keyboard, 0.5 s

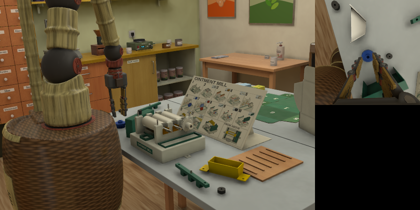R -205 465 1534, 0 100 0, 88 0 47, 33. Base. Camera 1254, -2 28 96, 100 6 0

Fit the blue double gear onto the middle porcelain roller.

> f3
